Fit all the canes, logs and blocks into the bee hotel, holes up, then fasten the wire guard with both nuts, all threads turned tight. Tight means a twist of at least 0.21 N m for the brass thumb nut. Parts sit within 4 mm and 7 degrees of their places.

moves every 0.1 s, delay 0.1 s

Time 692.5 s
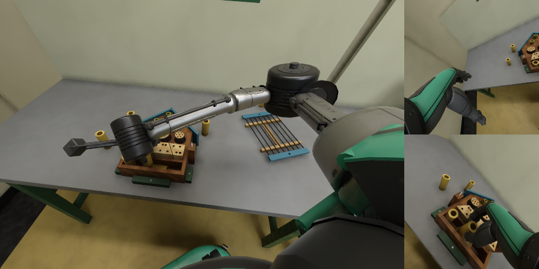C547 R461599321497600501476498597023t515529624i523566625m507567625r490543556l478542550e548544329 L384525275500600500531500405096t515512623i521394624m504394625r487393622l472396602e381525182 E472543

R501497499t500508498
R501491499m500495499
R500483500t501510497
R500478500m500494498
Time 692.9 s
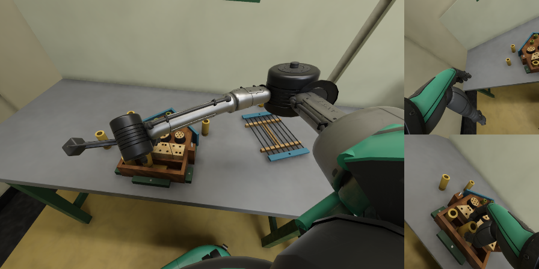C548 R461598321498600501476498597023t515529624i523567625m507567625r490543556l478542551e548544329 L384525275500600500531500405096t515512623i521394624m504394625r487393622l472396602e381525182 E472543

R500482500
R500488500
R500495500t500511497i500495499
R500497500t500512497m499493497
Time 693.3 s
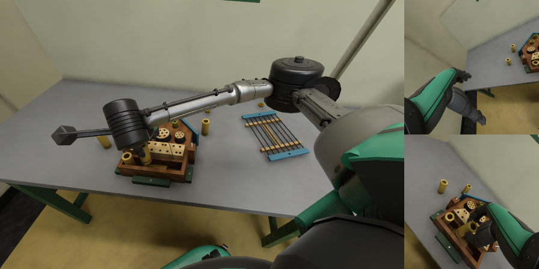C548 R461591321497600501476498597023t515529624i523567625m507567625r490543556l478542551e548541330 L384525275500600500531500405096t515512623i521394624m504394625r487393622l472396602e381525182 E472543

hold
Rt501512497
hold
hold
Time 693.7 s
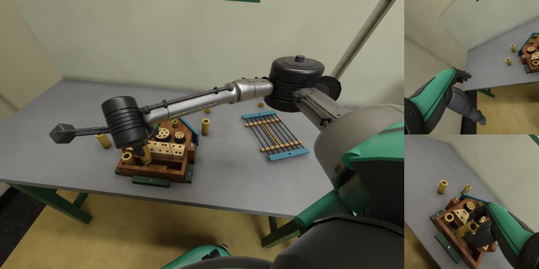C548 R461590321497600501476498597023t515529624i524566625m506567625r490543556l478542551e548541330 L384525275500600500531500405096t515512623i521394624m504394625r487393622l472396602e381525182 E472543

R500492500
R499483500e498491501
R493471504e494484502
R483465510e486482501
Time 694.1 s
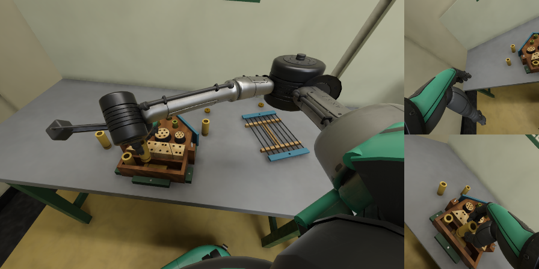C548 R461587321497600501476498597023t515529624i524566625m506567625r490543556l478542551e547540330 L384525275500600500531500405096t515512623i521394624m504394625r487393622l472396602e381525182 E472543

R467471519e473486499
R453483525e462491496
R443495521501500500500e452495492
R438498513502500500500e446496487
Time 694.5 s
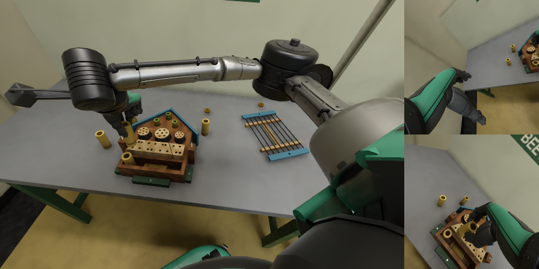C548 R449576328498600501476499597023t515529624i524566625m506567625r490543556l478542551e537534330 L384525275500600500531500405096t515512623i521394624m504394625r487393622l472396602e381525182 E472543

R438501498e442498481
R440504486502500500500e443499476
R446515480
R456530481
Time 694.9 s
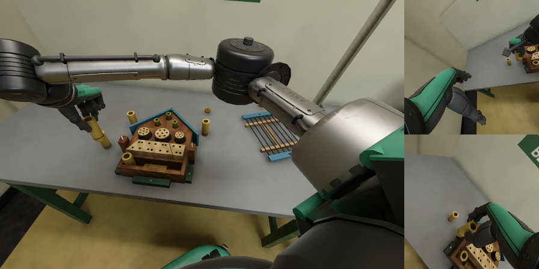C548 R424576329499600502476498597023t515529624i524566625m506567625r490543556l478542551e515532322 L384525275500600500531500405096t515512623i521394624m504394625r487393622l472396602e381525182 E472543

R475545488
R491553496502500501500
R500551500
R501541500e500525495
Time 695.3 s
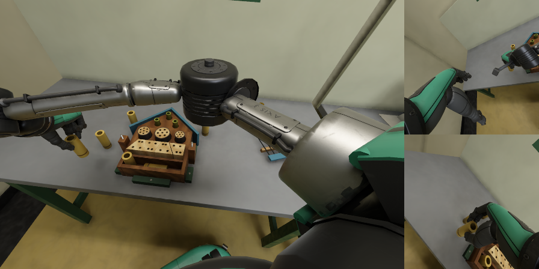C548 R413592324499600504476496597023t515529624i524566625m506567625r490543556l478542551e504540314 L384525275500600500531500405096t515512623i521394624m504394625r487393622l472396602e381525183 E472543

R500526500e501519496
R500515500
R500507500500500500500
hold
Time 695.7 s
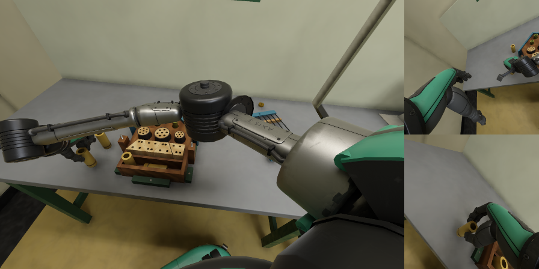C548 R412604324499600505476495597023t515529624i524566625m506567625r490543556l478542551e504547313 L384525275500600500531500405096t515512623i521394624m504394625r487393622l472396602e381525182 E472543

R500501500
hold
hold
hold
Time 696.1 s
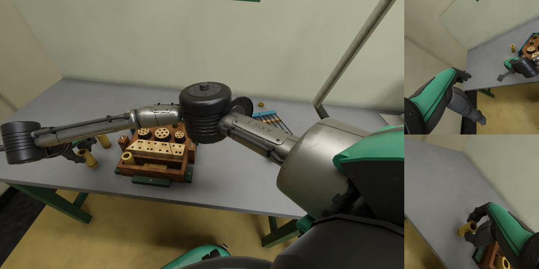C548 R412605324499600504476495597023t515529624i524566625m506567625r490543556l478542551e503548312 L384525275500600500531500405096t515512623i521394624m504394625r487393622l472396602e381525182 E472543

R501502500
R501505500499500501500
R500507500
R500505500
R500503500t500511497i499495499m501494498
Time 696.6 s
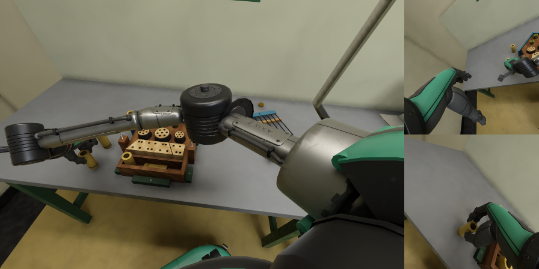C548 R412607324498600504476496597023t515529624i524566625m506567625r490543556l478542551e504549312 L384525275500600500531500405096t515512623i521394624m504394625r487393622l472396602e381525182 E472543

R501502500
hold
hold
hold
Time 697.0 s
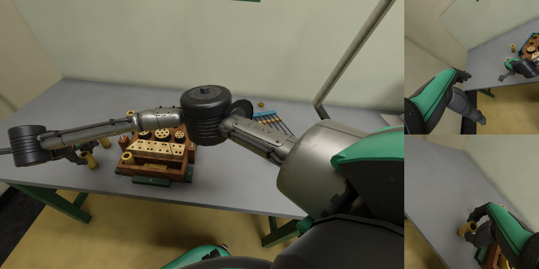C548 R413608324498600504476496597023t515529624i524566625m507567625r490543556l478542551e504549312 L384525275500600500531500405096t515512623i521394624m504394625r487393622l472396602e381525182 E472543

Rt500506499i499498500m500497499
Rt501500500i500499500m500499500
Rt500499500i500501500m500501500
R500500500t500499500i500502500m500502500
Rt500498500i500503500m500503500
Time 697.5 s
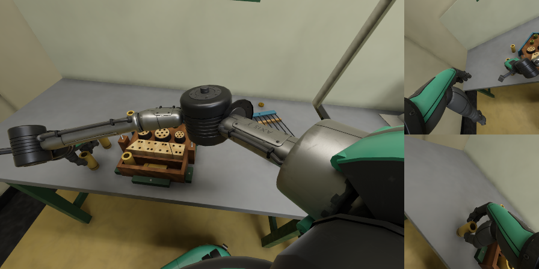C548 R413608324498600504476496597026t515527624i524567625m507568625r490543556l478542551e504549312 L384525275500600500531500405096t515512623i521394624m504394625r487393622l472396602e381525182 E472543

Rt500498500i500503500m500503500
Rt500491500i500508500m500508500r500498503l501498502
Rt500488500i500510500m500510500r500499503l501498503
Rr500498506l501498506
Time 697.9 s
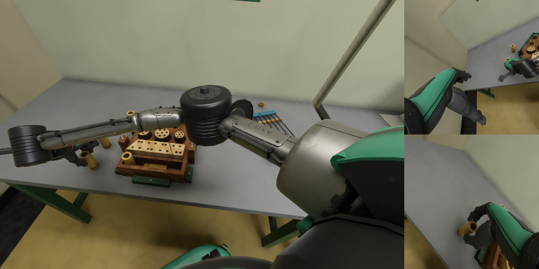C548 R413608324498600504476496597037t515522624i524574625m507574625r490542557l478540552e504549312 L384525275500600500531500405096t515512623i521394624m504394625r487393622l472396602e381525182 E472543

hold
Ri500502500m499501500
Rr500500502l500500502
Rr500500502l500500502
Rr500500502
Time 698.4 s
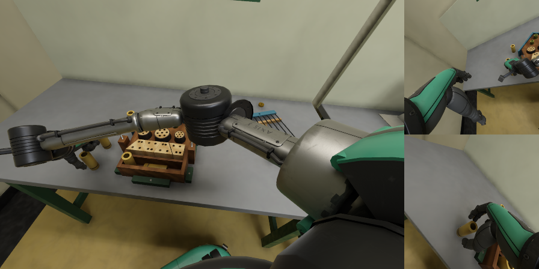C548 R413608324498600504476496597051t515514624i524580625m506580625r490541564l478539558e504549312 L384525275500600500531500405096t515512623i521394624m504394625r487393622l472396602e381525182 E472543

Rr500500502
hold
Rr500499501
R500496500
R500489499
R501476499
R501462499499500499500
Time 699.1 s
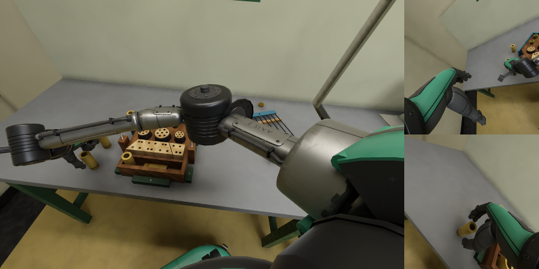C548 R412606324498600504476496597051t515514624i524580625m506580625r490540566l478539559e504549312 L384525275500600500531500405096t515512623i521394624m504394625r487393622l472396602e381525182 E472543

R501456499498500499500e500478505
R500458499497500498500
R500467500
R500478500498500499500e498486501
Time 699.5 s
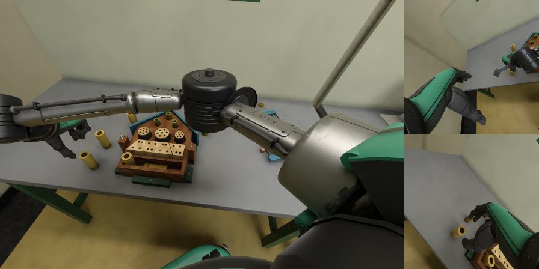C548 R413591324499600501476498597051t515514624i524580625m506580625r490540566l478539559e504542314 L384525275500600500531500405096t515512623i521394624m504394625r487393622l472396602e381525182 E472543

R500488500e499489501
hold
hold
R501500500
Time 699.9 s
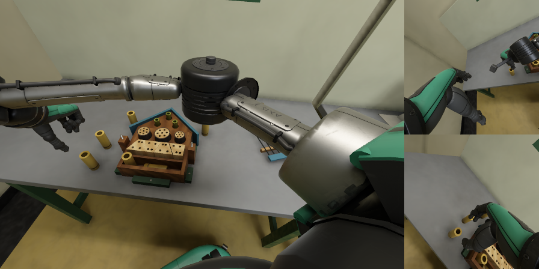C548 R413584324500600500476500597051t515514624i524580625m506580625r490540566l478539559e503537315 L384525275500600500531500405096t515512623i521394624m504394625r487393622l472396602e381525182 E472543

hold
R500503501m500499500
R499510501t500505500i500498500m500498500
R499519501t500502500
R500527502t500502500i500499500
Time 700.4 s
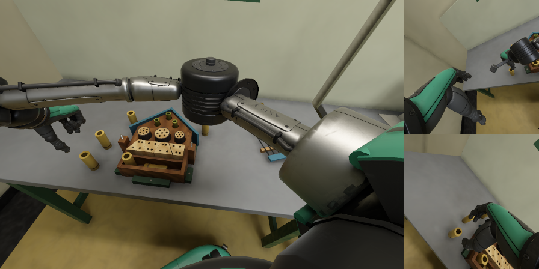C548 R413586324500600500476500597050t515514624i524580625m506579625r490540566l478539559e503538314 L384525275500600500531500405096t515512623i521394624m504394625r487393622l472396602e381525182 E472543

R500526502501500500500t500506500i500497500m500497500r500500499l500500499
R500518501t500501500i500499500m501500500r500500501l501500500
R500509500t500505500i500497500m500498500r500500499
R500504500t500498500i500499500r500500501l500500501
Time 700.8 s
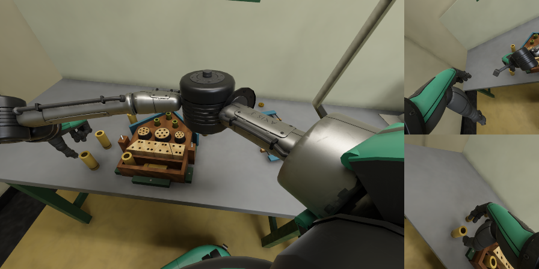C548 R412596324500600500476500597043t515519624i524577625m506577625r490540565l479539559e503543313 L384525275500600500531500405096t515512623i521394624m504394625r487393622l472396602e381525182 E472543

R500502500m500499500
hold
hold
R501500500
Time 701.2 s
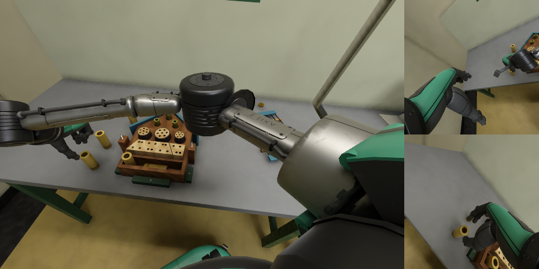C548 R412597324500600500476500597043t515518624i524576625m506576625r490540566l478539560e503544313 L384525275500600500531500405096t515512623i521394624m504394625r487393622l472396602e381525182 E472543

hold
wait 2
R500505499t500503500i500499500m500499500
R501511499499499500500t500507499i500497499m500497499r500500498l501500498
R501516499t500504500i500496500m500496500r499500500l501500500
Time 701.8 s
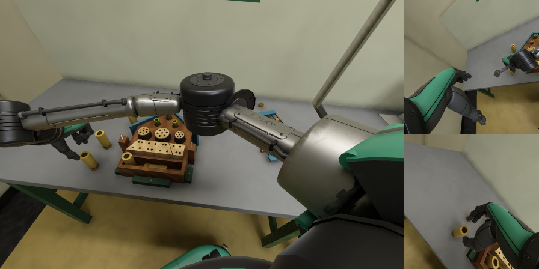C548 R413598324500600500476500597043t515518624i524576625m506576625r490540566l478539560e503544313 L384525275500600500531500405096t515512623i521394624m504394625r487393622l472396602e381525182 E472543

R501517501500500500500t500503500i500498500m500498500r500500499e500504499
R500514500t500500501r500500501l500500501
R500509500t500501500
Rt500506499i499497500m500497500r500500499l500500499
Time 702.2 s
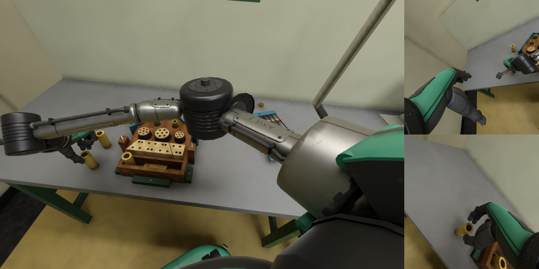C548 R413604324500600500476500597035t515523624i524573625m506573625r490540566l479539559e503546313 L384525275500600500531500405096t515512623i521394624m504394625r487393622l472396602e381525182 E472543

R500501500t500501499i499500500m500500501r500501500l501500500
Rt500506499i500498500m500498500r500500499l500500499
Rt500500501m500498500r500500501l500500501
Rt500502501i501496500m500495500
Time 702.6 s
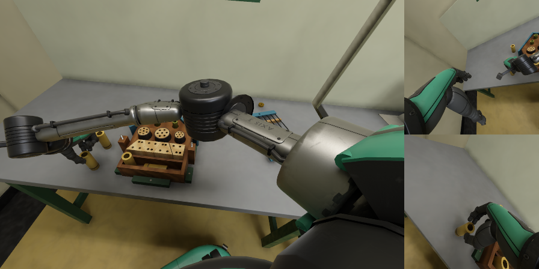C548 R413605324500600500476500597031t515526624i523572625m506572625r490540566l479539559e503547313 L384525275500600500531500405096t515512623i521394624m504394625r487393622l472396602e381525182 E472543

Ri500496500m500495500
Ri500496500m500496500
Rt500504499i499500500m500499499
Rt501510498i499498500m500498499r500500498l500500498
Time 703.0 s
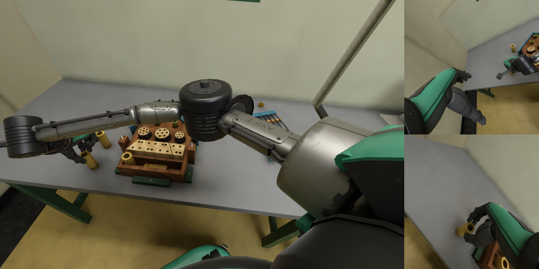C548 R413605324500600500476500597026t515527625i524568625m506567625r490540566l479539560e503547313 L384525275500600500531500405096t515512623i521394624m504394625r487393622l472396602e381525182 E472543

Rt501514496i499496499m500496498r500500497l501500497
Ri500494498m500494498
Rt500510497r500500497l501501497
Rr500500497
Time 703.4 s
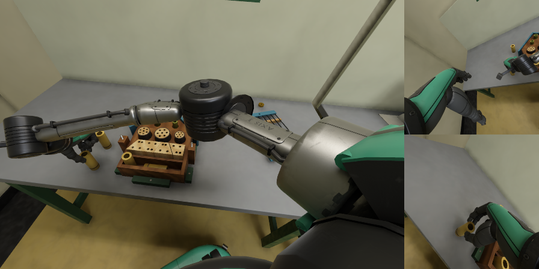C548 R413605324500600500476500597023t516530624i523568625m506568625r490540564l479539557e503547313 L384525275500600500531500405096t515512623i521394624m504394625r487393622l472396602e381525182 E472543

Rt500511497r500500497l500500498
Rr500500497l500500498
hold
Rt501512497r500501497l500501498
hold
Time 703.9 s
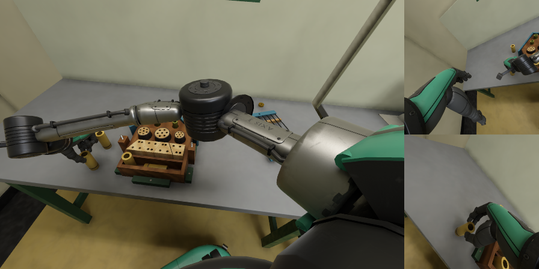C548 R413605324500600500476500597023t515529624i524567625m507567625r490540559l479540553e503547313 L384525275500600500531500405096t515512623i521394624m504394625r487393622l472396602e381525182 E472543

hold
R500493500r499501498l500501498
R500485500
R501470500
R501457500t501511497r500502499
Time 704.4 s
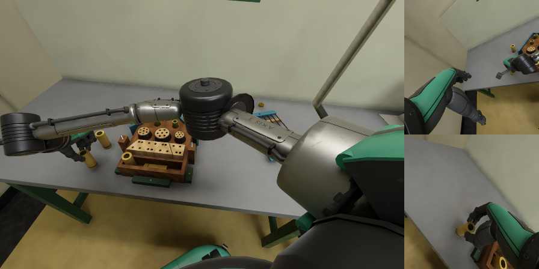C548 R413603324500600500476500597023t515530624i524567625m507567625r490541556l478541551e504546313 L384525275500600500531500405096t515512623i521394624m504394625r487393622l472396602e381525182 E472543

R504445500
R511441499e508466510
R531453497e526466520
R552471496e544478527
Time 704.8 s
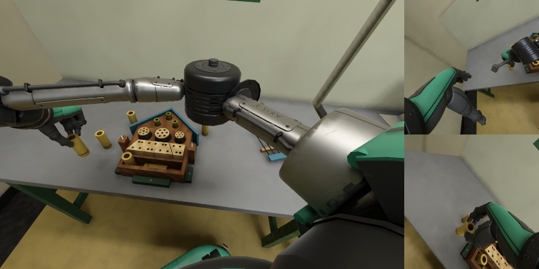C548 R415583324500600500476500597023t515529624i524567625m507567625r490543556l478541551e505536316 L384525275500600500531500405096t515512623i521394624m504394625r487393622l472396602e381525182 E472543

R565489496e555494528
R568496496e556500523
R567502496e557503518
R563505495e554504512
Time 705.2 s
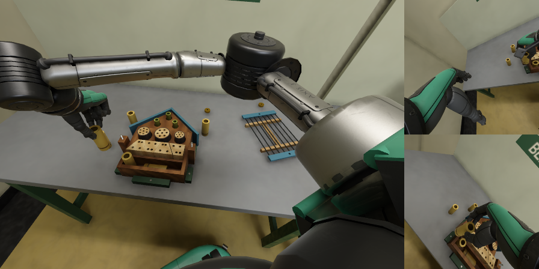C548 R438575323499600500476499597023t515529624i524567625m507567625r490543556l478541551e525531326 L384525275500600500531500405096t515512623i521394624m504394625r487393622l472396602e381525182 E472543

R552511496e546506507
R539516497
R523517498
R510512499
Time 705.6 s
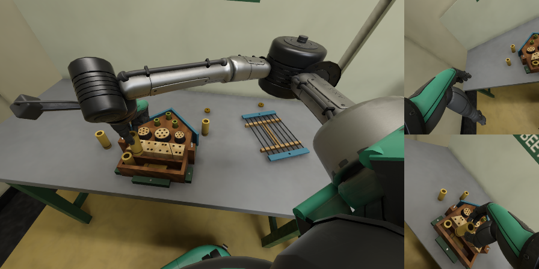C548 R459578321499600500476500597023t515529624i524567625m507567625r490543556l478541551e544533330 L384525275500600500531500405096t515512623i521394624m504394625r487393622l472396602e381525182 E472543

R502507500
R500504500
R501502500
R501501499
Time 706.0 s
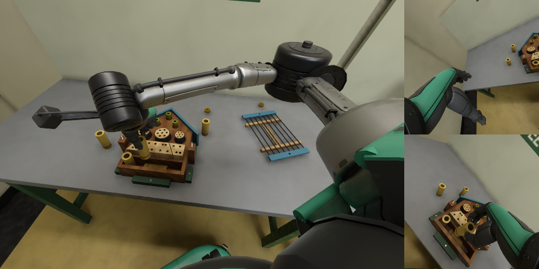C548 R462582321500600500476500597023t515529624i524567625m507567625r490543556l478541551e547535330 L384525275500600500531500405096t515512623i521394624m504394625r487393622l472396602e381525182 E472543

hold
R500500500
hold
hold
R501502500501500500500
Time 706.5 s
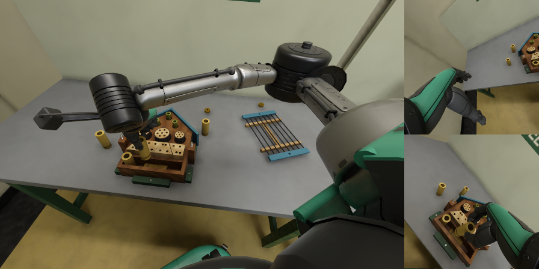C548 R462582321500600500476500597023t515529624i524567625m507567625r490543556l478541551e547535330 L384525275500600500531500405096t515512623i521394624m504394625r487393622l472396602e381525182 E472543

R502505500502500499500
R501509499
R500512499
R498512500
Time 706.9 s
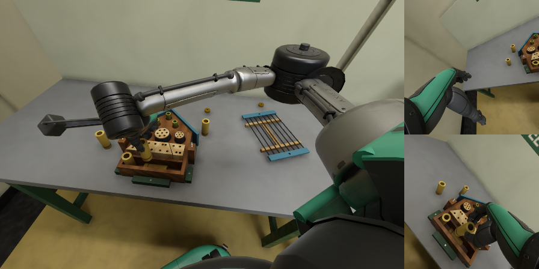C548 R462585321501600501476499597023t515529624i524567625m507567625r490543556l478541551e547536330 L384525275500600500531500405096t515512623i521394624m504394625r487393622l472396602e381525182 E472543

R498511501
R498508500
R499504500
R499501500
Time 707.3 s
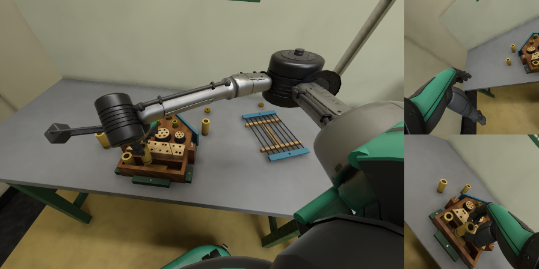C548 R461589321501600501476499597023t515529624i524567625m507567625r490543556l478541551e546538330 L384525275500600500531500405096t515512623i521394624m504394625r487393622l472396602e381525182 E472543

Rt502511497i499495499m499494498
hold
hold
R500502500499500501500
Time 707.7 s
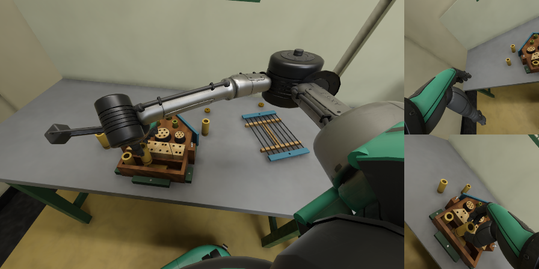C548 R461589321501600501476499597023t516530624i524568625m506567625r490543556l478541551e546538330 L384525275500600500531500405096t515512623i521394624m504394625r487393622l472396602e381525182 E472543

R500504500
R501506500
R501507500
R500508500
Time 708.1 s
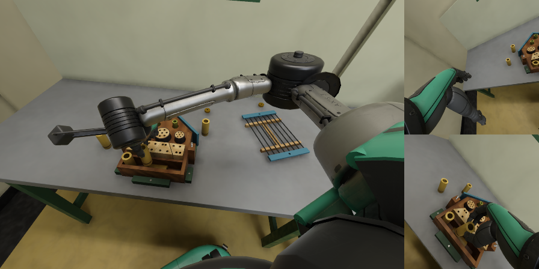C548 R461591321500600500476500597023t516530624i524568625m506567625r490543556l478541551e546539330 L384525275500600500531500405096t515512623i521394624m504394625r487393622l472396602e381525182 E472543

R500507500
R500504499
hold
hold
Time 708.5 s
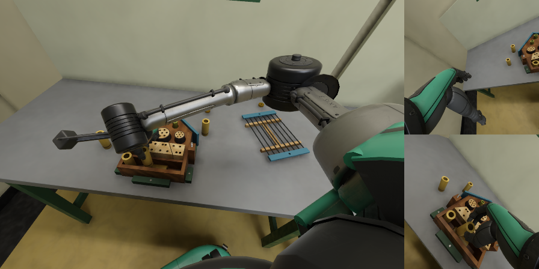C548 R461594321500600500476500597023t516530624i524568625m506567625r490543556l478541551e546541330 L384525275500600500531500405096t515512623i521394624m504394625r487393622l472396602e381525182 E472543

R500500500t500511497
Re501496501
hold
hold
R500504500
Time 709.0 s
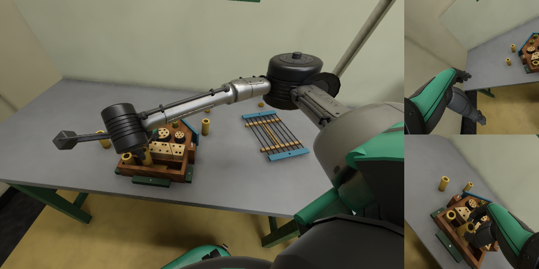C548 R461594321500600500476500597023t516530624i524568625m506567625r490543556l478541551e546540330 L384525275500600500531500405096t515512623i521394624m504394625r487393622l472396602e381525182 E472543

R500508500
R500513500
R501515500
R501512500
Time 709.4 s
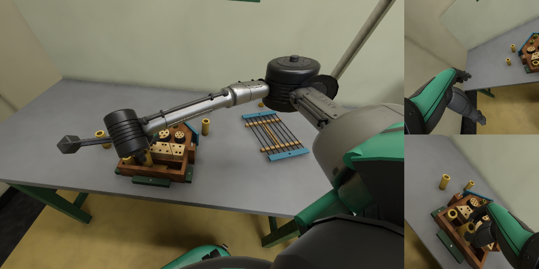C548 R461597321500600500476500597022t516530624i524567625m505567625r490543556l478541551e546541330 L384525275500600500531500405096t515512623i521394624m504394625r487393622l472396602e381525182 E472543

hold
Rt499510497m501494498
R500500500
hold
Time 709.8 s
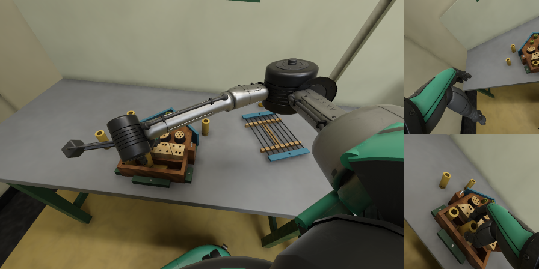C548 R461600321500600500476500597022t515529624i524567625m506567625r490543556l478541551e546543329 L384525275500600500531500405096t515512623i521394624m504394625r487393622l472396602e381525182 E472543

hold
R500495500
R500488500
R500480500
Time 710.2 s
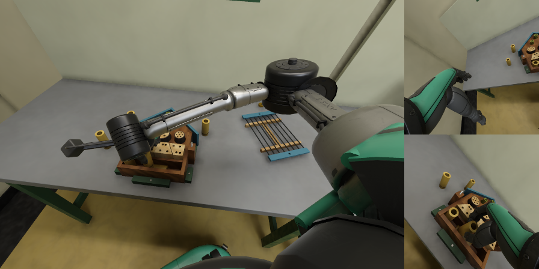C548 R461598321500600500476500597023t515529624i524567625m506567625r490543556l478541551e546542329 L384525275500600500531500405096t515512623i521394624m504394625r487393622l472396602e381525182 E472543

R500477500
R500481500
R500488500
R500494500e498494500
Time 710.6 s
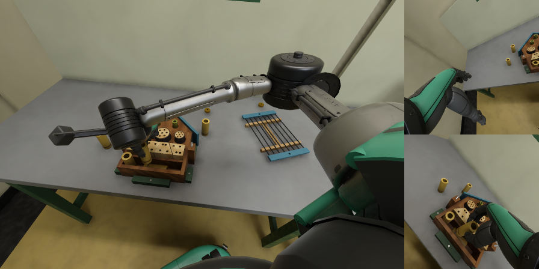C548 R461591321500600500476500597023t515529624i524567625m506567625r490543556l478541551e546539330 L384525275500600500531500405096t515512623i521394624m504394625r487393622l472396602e381525182 E472543

R500497500
hold
hold
hold
R500491500
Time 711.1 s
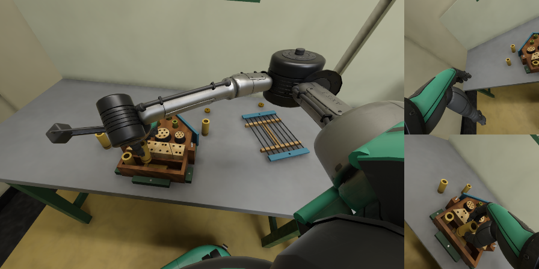C548 R461590321500600500476500597023t515529624i524567625m506567625r490543556l478541551e546538330 L384525275500600500531500405096t515512623i521394624m504394625r487393622l472396602e381525182 E472543

R498481500
R486469500
R471466501
R452473503t501511497e456486495
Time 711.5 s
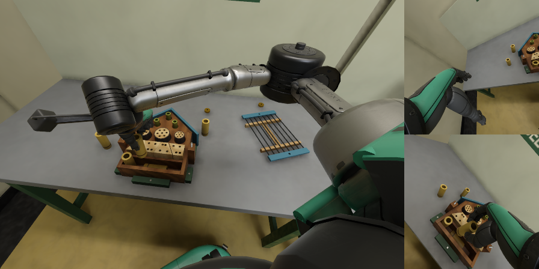C548 R457581321500600500476500597023t515529624i524567625m506567625r490543556l478541551e544536330 L384525275500600500531500405096t515512623i521394624m504394625r487393622l472396602e381525182 E472543

R438486504e444490489
R431496504e439494483
R430501504501500500500e440498477
R434510504e443502472
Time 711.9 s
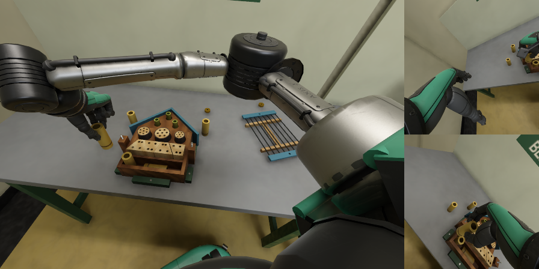C548 R433576323501600500476500597023t515529624i524567625m506567625r490543556l478541551e523531326 L384525275500600500531500405096t515512623i521394624m504394625r487393622l472396602e381525182 E472543

R441522503502500501500e450508470
R462541502e468518478
R483556501502500501500
R497557502e498534494
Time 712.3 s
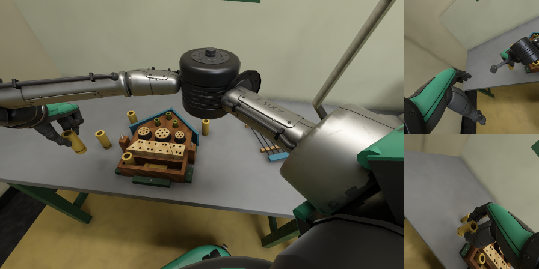C547 R413587324502600502476499597023t515529624i524567625m506567625r490543556l478541551e504534315 L384525275500600500531500405096t515512623i521394624m504394625r487393622l472396602e381525183 E472543

R501548501e501532495
R501531500
R500517499
R500508500
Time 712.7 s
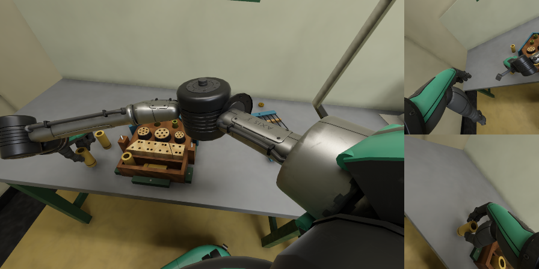C548 R412604324501600502476498597023t515529624i524567625m506567625r490543556l478541551e502546312 L384525275500600500531500405096t515512623i521394624m504394625r487393622l472396602e381525182 E472543

R501505500
hold
hold
hold
